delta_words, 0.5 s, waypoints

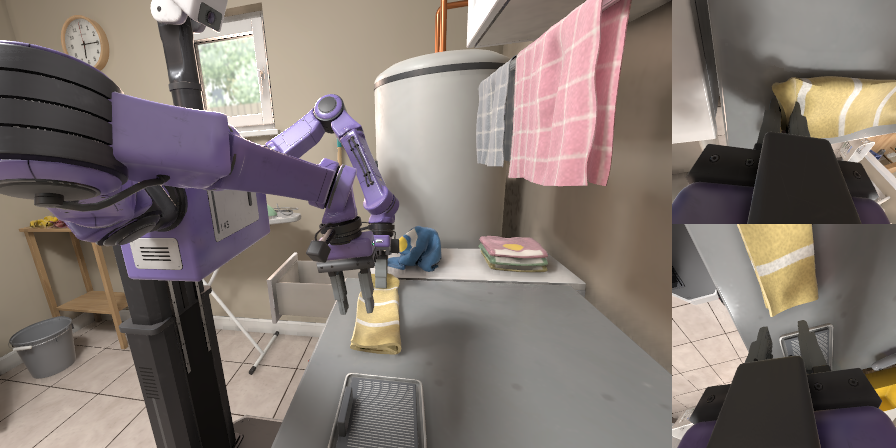R 18 271 480, 13 99 -4, 96 -14 -23, 36. L 96 353 725, -7 94 -33, -21 -33 -92, 13. Base. Camera 1222, -2 25 97, 100 6 0

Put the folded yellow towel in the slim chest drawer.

R down 1 L left 1 up 41 near 6 tipaway 0 close 6 B500500500
